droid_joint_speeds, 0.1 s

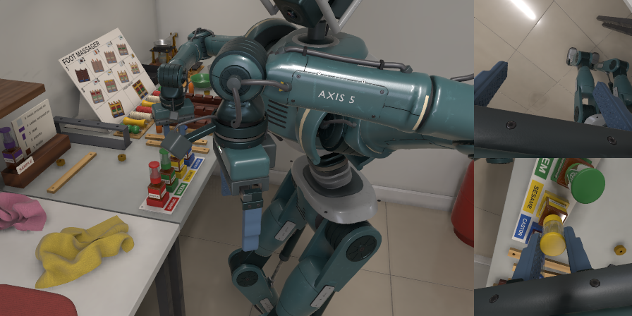R joints 68 64 -76 133 -104 97 149, 329 -252 132, 2 -10 -99, 99 14 0, 29. L joints 17 118 4 115 124 -97 24, 305 396 373, 0 0 -100, 0 -100 0, 110. Torso joints 409. Base. Camera 423 839 753, -21 -82 -53, -97 25 1

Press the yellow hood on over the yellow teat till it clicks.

[-0.01, 0.05, -0.01, 0.02, -0.05, -0.07, -0.63, 0.79, -0.02, 0.01, 0.01, 0.00, 0.00, 0.01, 0.00, 0.00, 0.000, 0.000, 0.000, 0.00]
